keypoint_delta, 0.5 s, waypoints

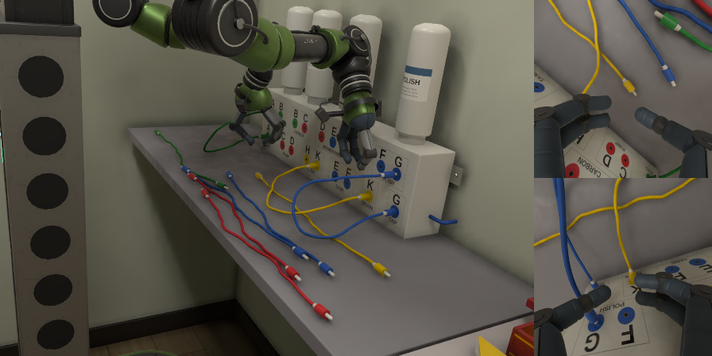R 211 317 1004, 13 99 4, -23 -1 97, 26, tips 0 -22 129, 12 21 130, -12 21 131. L 13 347 1205, 22 98 0, -89 20 41, 26, tips 0 22 130, 12 -21 130, -12 -21 130. Base. Camera 436, 3 34 94, 100 -9 0

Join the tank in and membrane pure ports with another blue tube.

R471472433501502509535490519t500500500i500501500m500501500 L481510491495502503509498517t500501500i500500500m500500501 B500500500
